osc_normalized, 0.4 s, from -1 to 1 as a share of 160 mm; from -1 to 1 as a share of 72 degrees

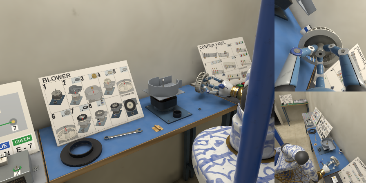R 551 -167 911, 86 50 8, 40 -77 50, 18, tips 0 -16 146, 14 9 145, -16 9 146. Base. Camera -359 518 1351, 88 -28 -39, -33 -94 -7

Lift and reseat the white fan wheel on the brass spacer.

[-0.002, -0.002, -0.013, 0.059, -0.100, 0.001, 0.96, 0.000, 0.000, 0.000, 0.000, 0.000, 0.000, 0.004, 0.002, -0.008, 0.000, 0.000, 0.000]
